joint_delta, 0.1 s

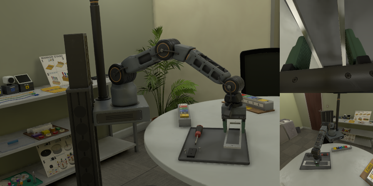R joints 43 61 61 0 57 -108, 496 -407 59, 1 0 -100, -91 42 -1, 60. Torso joints 463. Base. Camera 12 -1572 483, 8 98 -20, 99 -10 -7

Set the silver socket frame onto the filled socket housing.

R480413607498484511496 B500500500
